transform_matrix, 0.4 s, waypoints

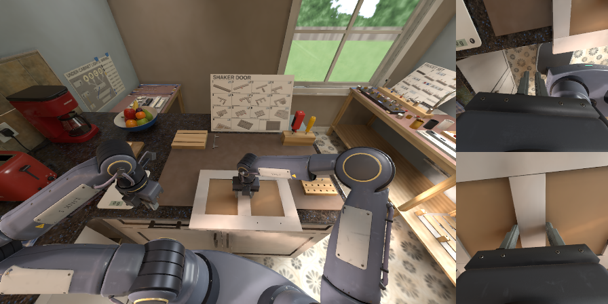R 420 56 949, 1 1 -100, 25 -97 0, 57. L 201 329 1122, 0 -1 -100, 1 -100 1, 12. Base. Head 16 45. Camera 50 25 1597, 68 20 -70, 28 -96 0
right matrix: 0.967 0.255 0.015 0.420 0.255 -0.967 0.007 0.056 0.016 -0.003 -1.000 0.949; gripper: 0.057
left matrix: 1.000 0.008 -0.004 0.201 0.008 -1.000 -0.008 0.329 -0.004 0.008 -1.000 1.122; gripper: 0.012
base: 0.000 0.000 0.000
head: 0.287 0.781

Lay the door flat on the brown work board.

right matrix: 0.967 0.255 0.000 0.419 0.255 -0.967 -0.005 0.055 -0.001 0.005 -1.000 0.944; gripper: 0.072
left matrix: 1.000 0.008 -0.003 0.202 0.008 -1.000 -0.008 0.329 -0.003 0.008 -1.000 1.122
